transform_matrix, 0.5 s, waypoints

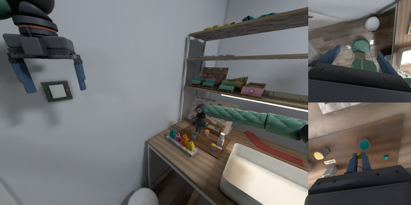R 748 -587 86, 1 0 -100, 92 40 0, 14. L 498 153 563, 0 0 -100, 0 -100 0, 110. Base. Camera 150 -28 624, 90 -26 -35, -27 -96 0
right matrix: -0.396 0.918 0.007 0.748 0.918 0.397 -0.004 -0.587 -0.007 0.004 -1.000 0.086; gripper: 0.014
left matrix: 1.000 0.000 -0.002 0.498 0.000 -1.000 0.002 0.153 -0.002 -0.002 -1.000 0.563; gripper: 0.110
base: 0.000 0.000 0.000

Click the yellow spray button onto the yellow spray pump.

right matrix: -0.389 0.921 0.004 0.672 0.921 0.389 -0.003 -0.487 -0.004 0.002 -1.000 0.124; gripper: 0.008
left matrix: 1.000 0.000 -0.003 0.498 0.001 -1.000 0.002 0.153 -0.003 -0.002 -1.000 0.563
